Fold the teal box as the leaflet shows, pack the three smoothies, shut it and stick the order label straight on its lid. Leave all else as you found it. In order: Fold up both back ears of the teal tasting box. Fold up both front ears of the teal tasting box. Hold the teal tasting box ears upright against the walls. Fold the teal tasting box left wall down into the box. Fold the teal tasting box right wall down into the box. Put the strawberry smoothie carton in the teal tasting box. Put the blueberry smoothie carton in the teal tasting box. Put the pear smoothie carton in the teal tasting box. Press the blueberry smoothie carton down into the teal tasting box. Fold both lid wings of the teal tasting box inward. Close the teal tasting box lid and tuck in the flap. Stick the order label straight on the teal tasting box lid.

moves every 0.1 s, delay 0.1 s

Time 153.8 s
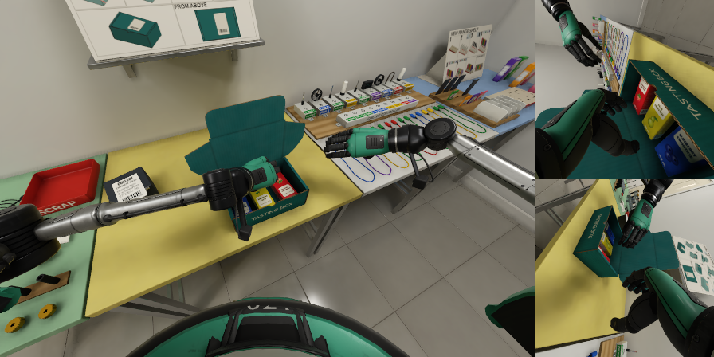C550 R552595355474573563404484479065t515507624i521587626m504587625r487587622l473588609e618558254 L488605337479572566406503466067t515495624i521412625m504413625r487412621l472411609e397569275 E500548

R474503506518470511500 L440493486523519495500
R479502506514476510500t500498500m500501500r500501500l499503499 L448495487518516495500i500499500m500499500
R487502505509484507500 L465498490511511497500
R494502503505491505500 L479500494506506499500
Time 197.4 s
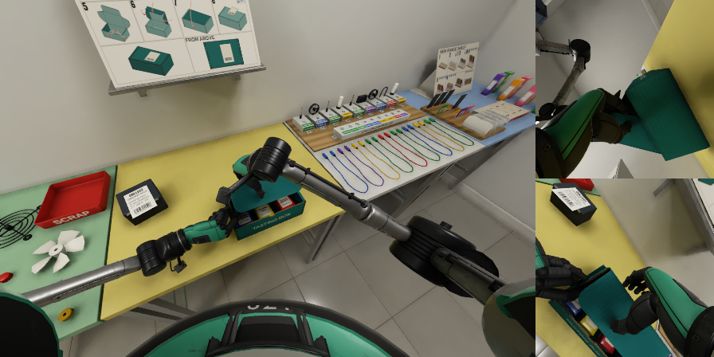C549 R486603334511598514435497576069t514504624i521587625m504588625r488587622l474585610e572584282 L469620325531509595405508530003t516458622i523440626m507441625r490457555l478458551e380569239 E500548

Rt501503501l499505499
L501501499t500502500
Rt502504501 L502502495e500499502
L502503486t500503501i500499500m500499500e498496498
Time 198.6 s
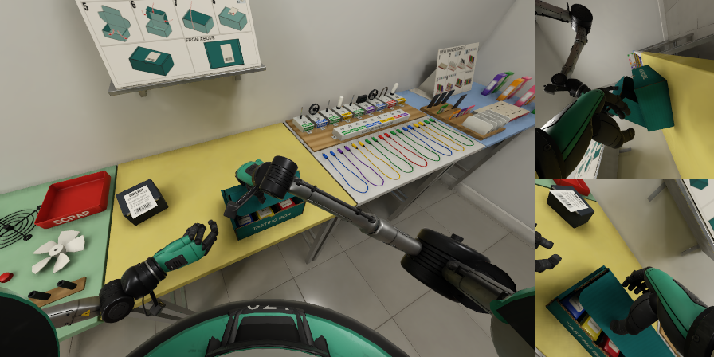C549 R487608333504597522436485576069t514503624i521587625m504588625r488585622l472587609e577587277 L452620310503531595403522496027t515474624i523431625m507431625r490460563l479461557e373553231 E500548

R502510500507500506500m500499500 L464500504477464476500t500504500i500497500m500497500r500500502l500500502
R500505502504500504500 L459500505482464472500t500504500i500496500m500496500
R499503502t501505500 L455500506486464469500t500504500i500496500m500496500
L455499505492465467500t500504500i500496500m500496500
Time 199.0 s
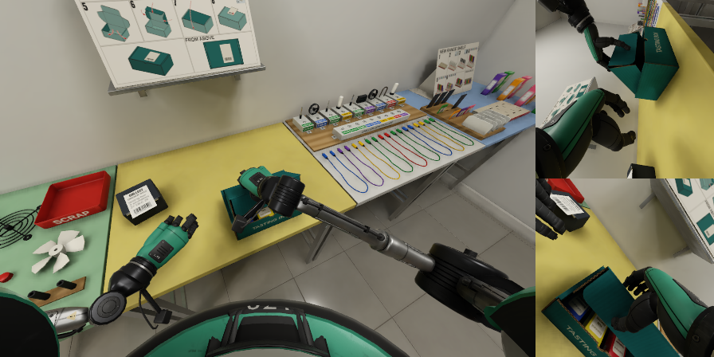C549 R487611333497595530438475574063t514508625i521584625m504587625r488583622l473584609e581590271 L438621310479558578424540449035t515478624i523428626m507428625r490460566l479461559e371546231 E500548

L458499504498466465500t500505500i500496500m500496500
L463499501506466466500t500504500i500496500m500496500
L470500498514467467500t500505500i500496500m500495500
L478500495521468472500i500496500
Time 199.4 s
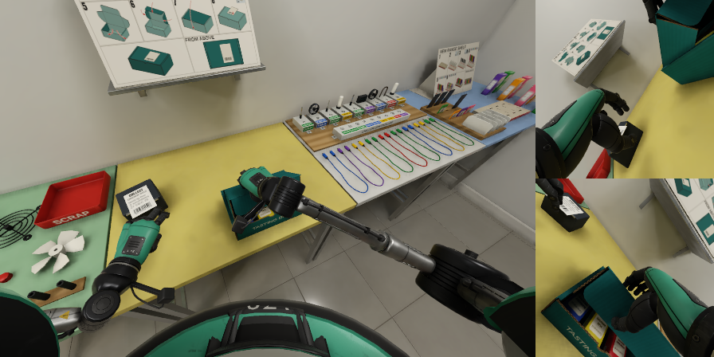C549 R487611333497595530438475574062t514509624i521584625m504587625r488583622l473584609e581590270 L420621311478573565486564424047t515484624i523422626m507422625r490460566l478461560e371543233 E500548

L485501493525470477500t500505500i500495500m499495500
L492501492524475484500
R500501502t502507500i500497500m500497500r500498500l500498500 L497501493519482491500t500504500i500497500m500497500
Rr500497500 L500500496512490496500
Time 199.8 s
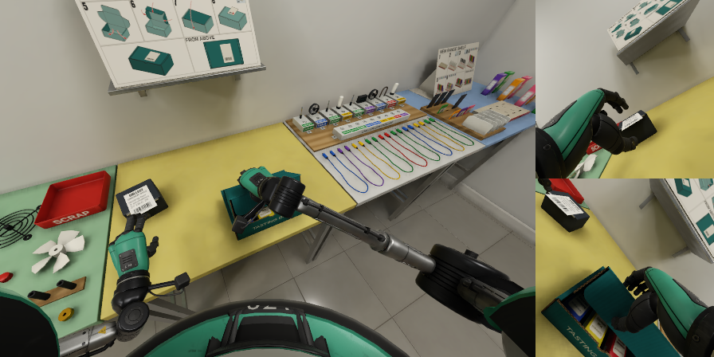C549 R487611333497595530438474574062t514509624i521584625m504587625r488583622l473584609e581590270 L414621308471557576531581451057t514489624i523417626m506417625r490460566l478461560e378563221 E500548

Ri500496500m500497500l500498500 L500500499505496499500
Rt501505500i500497500
Rt501504500i500499500
Rt501502500m500501500
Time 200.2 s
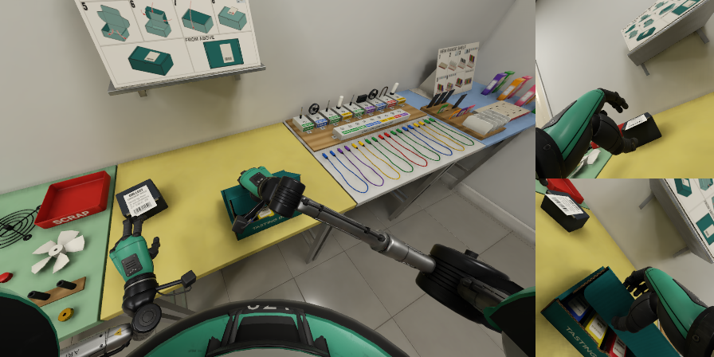C549 R487611333497595530438474574059t514510624i521583625m504583625r488580622l473582609e581590270 L414621307467552578535584459060t514491624i523416626m507416625r490460566l478461560e382570218 E500548

R500501501501500500500 Lt501496500i500502500m500503500
R500503500502500501500t500501500m500501500 L499501502t501490500i500508500m500509500
R500505499504501503500t500501500i500501500 L497502503t500487500i500512500m500512500
R501509497507501506500t500501500i500501500 L495504506t500489500i500512500m500512500
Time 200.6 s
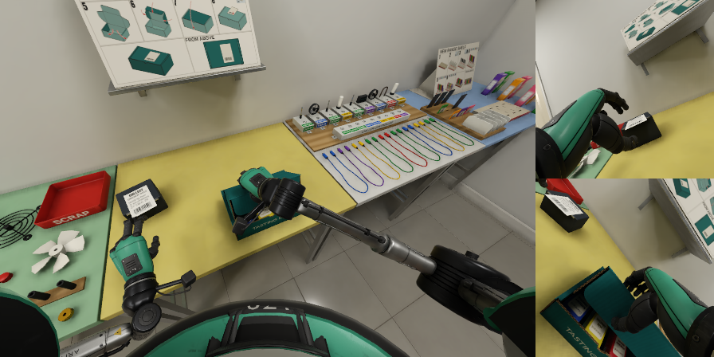C549 R487611333496595532438473574061t514508624i521584625m504584625r488580622l473582609e582590269 L414621307467552578535584459048t515485624i523421626m507422626r490460566l478461560e382570218 E500548

R502513495510501508500t501500500r500501500l500501500 L493505508t500499500i500501500m500502500
R503517493510500508500i500501500m500501500r500502500l500502500 L492506509t501493499i500503499m500504499r500500499l500499499
R503517493507500506500t500498500i500502500m500503500r500504500l500503500 L492507510t500498500i500503500m500503500r500500501l501500500
R502513493501500501500i500502500l500503500 L492507510t500497500m500503500
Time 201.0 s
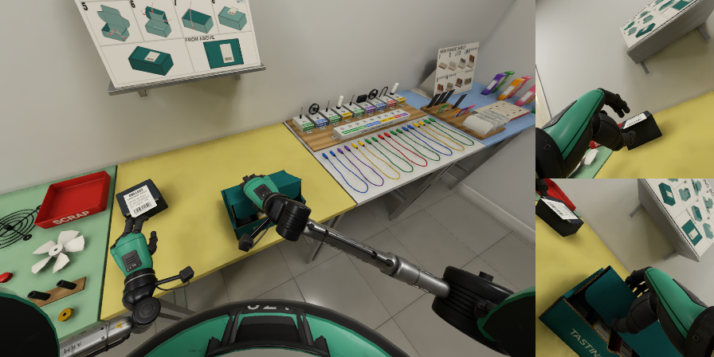C549 R487615331488590542442460571064t514507624i521586625m504584625r488581622l473583609e585593261 L412623310467553578535584459035t515478624i523427625m507428625r490460566l478461559e382571218 E500548

R502507493495500496500t501499500i501502500m500503500r500503500l500503500 L492507510t500497500i500502500m500502500r500499500
R501502494490500491500 L492507510t500499500m499500500r500500499
R501501494486500488500t501501501m500501500r500502500l500501500 L492508510m499500500r500500499
R501502492484500487500t500501501r500501500e488494524 L492507509m500499500r500501500
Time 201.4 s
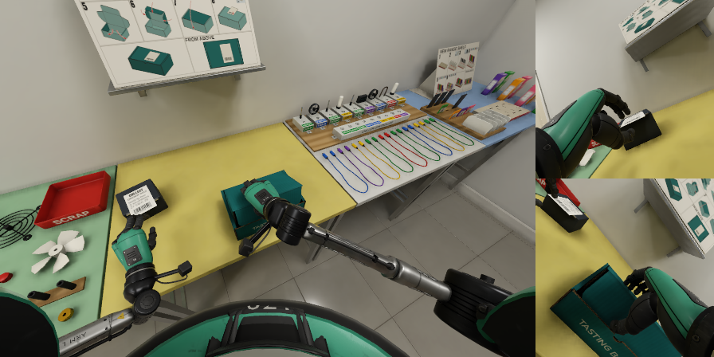C549 R488618328493593536441467573072t514504624i520592625m504589625r488585622l473587609e586593260 L408626314467552578535584459027t515474624i523431625m506432625r490460566l479461560e383572219 E500548

R502505490484499487500i502496501 L492506508m501500500r500500501
R503510490485499488500 L494504506
R502514491487499489500i501494501 L497503504
R502514495491500493500i501493501
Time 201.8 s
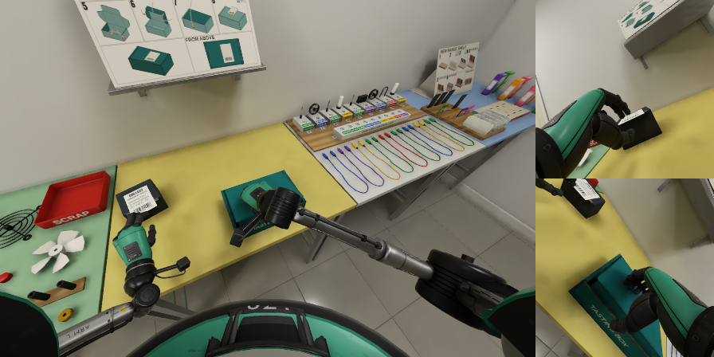C549 R490621324509598517437493577072t514504625i521593625m504589625r488585622l473587609e581591268 L406629317467553578535584459028t515474624i523431625m507432625r490460566l479461560e383573220 E500548

R501512498i500493501
R501508500499500499500
R501507500
hold
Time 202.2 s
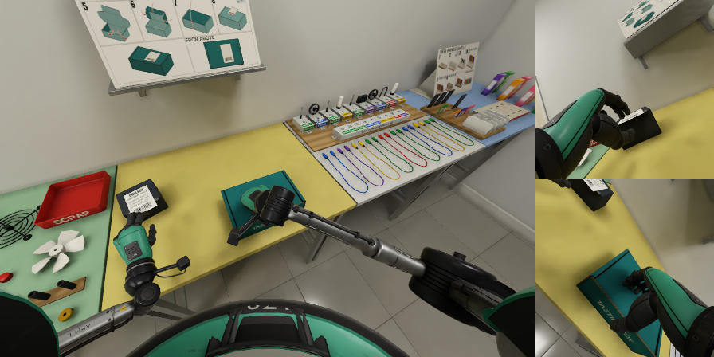C549 R490624323512599512437499577070t514504625i521589626m504589625r488585622l473587609e579592269 L405629318467553578535584459028t515474624i523431625m507432625r490460566l479461560e384574221 E500548

R502505501t501499499i501498500r500504500l500504499
R502500501t501499500i501500500m500499500
R502494501t501505500i500497500m500497500r500501500l500501500
R501483502499499499500t501512500i500493500m500495500
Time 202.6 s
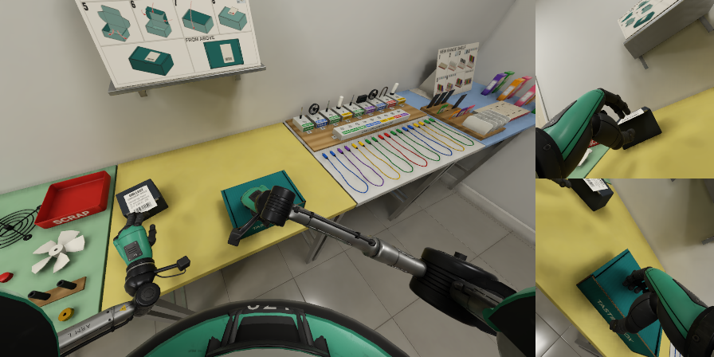C549 R490624323513599512436499577071t515503625i521590626m504588625r487589622l473591608e579591269 L405629318467553578535584459028t515474624i523431625m507432625r490460566l479461560e384574221 E500548

R502474506499496500500r500495500l500496501
R511479521499483499500t500514499i500491500m500494500r500496500
R521488538499469499500t499500500i500497500m500496500r500496500l500495500
R528493548499462499500t499501500i500498500m500498500r500497500 L500500500
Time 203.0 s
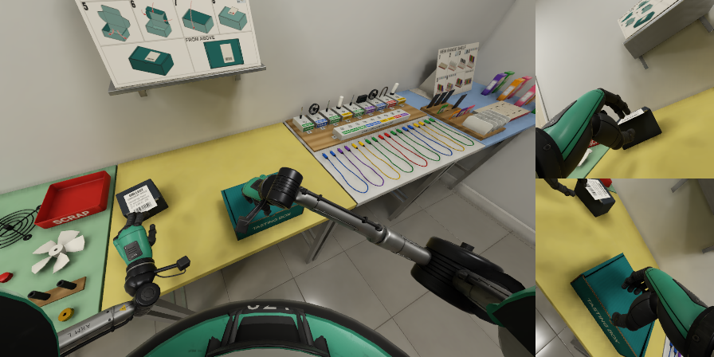C549 R493616328512598513426501567048t516518624i521580626m504582625r488584622l473586610e580588273 L406629318467553578535584459028t515474624i523431625m507432625r490460566l479461560e384574221 E500548

R528492549499462501500t500498500i500499500m500498500l500499500
R527492549500463501500t500502500i500498500m500499500r500495500l500497500
R526492548500463501500t500506499i500496499m500498499r500494500l500494500
R525492546500464500500t500502500i500497500m500495500r500496500l500496500
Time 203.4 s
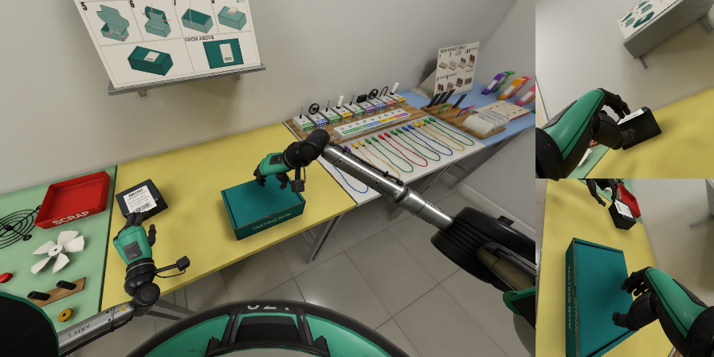C549 R503613347505598517402502521047t515517624i521578626m504580625r488580622l473582609e587577281 L405629317467553578535584459028t515474624i523431625m507432625r490460566l479461560e383574220 E500548

R523493541500467500500t500503500i500497500m500498500r500496500l499496500
R517494531500474501500t500499500r500498500l499499500
R511497520500483501500t500501500m500499500l500498500
R505499509501491500500t500506499i500496500m500497500
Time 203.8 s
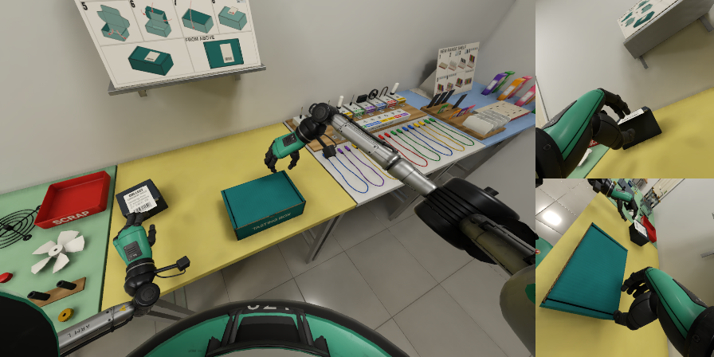C549 R511611361497599517402501480041t515520624i521575625m504577625r488575622l472578609e580569291 L405629317467553578535584459028t515474624i523431625m507432625r490460566l479461560e384574220 E500548

Rt500499500i500499500m500500501
R501499500i500501500m500499500
Ri500502500m500499500
hold
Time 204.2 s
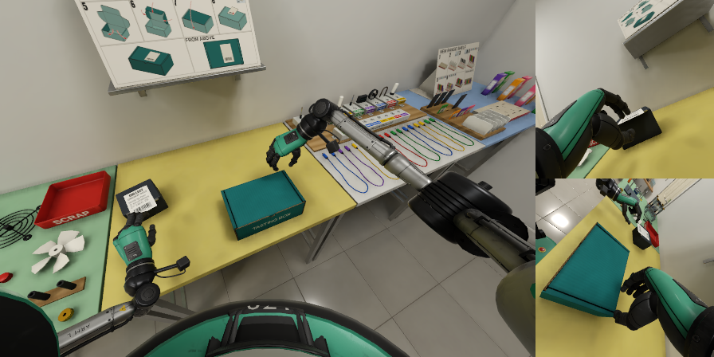C549 R511611363497598518403501475040t515520624i521574625m504576625r488575622l473577609e578567293 L405629318467553578535584459028t515474624i523431625m507432625r490460566l479461560e384574221 E500548

hold
hold
R500501500
hold
hold
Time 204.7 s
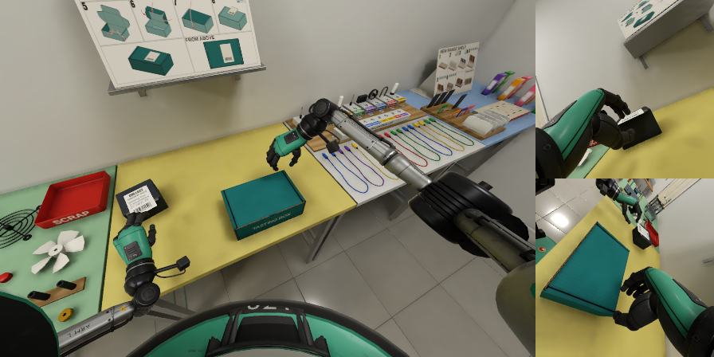C549 R512611363497598518403502475040t515519624i521574625m504574625r488575622l473577609e578567293 L405629317467553578535584459028t515474624i523431625m507432625r490460566l479461560e384574220 E500548

hold
L498500503
L496500506i500501500m500501500
L491500511t500496500m500502500r500500499l500500499
L488500515t500499500i500501500l500499500
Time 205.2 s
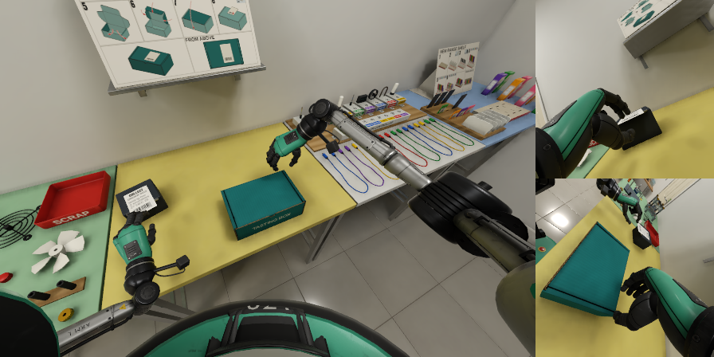C549 R511611363497598518403502475040t515519624i521574625m504574625r488575622l473577609e578567293 L405629319467553578535584459027t515474624i523432625m507432625r490460566l479461560e384574221 E500548

L487500518t500498500
L487500517t500496499i500502500m499503499r500500498l500499498
L489499514t500498500i500503500m500502500r500500501l500501500
L491499510t500497500i500501500m500502500r499500500l500501500
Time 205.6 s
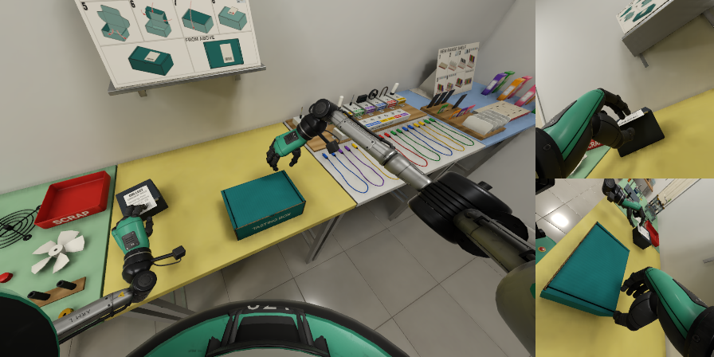C549 R511611363497598518403502475040t515519624i521574625m504574625r488575622l473577609e578567293 L400629324467553578535584459024t515472624i523433625m507434625r490460566l479461559e383574223 E500548

L493499507t499501500i500501500r500500501l500500501
L495500505t500499500
Lt500496499i500503499m500502499r500500498l500499498
Lt500501500i500499500m499500500r500500501l501500500
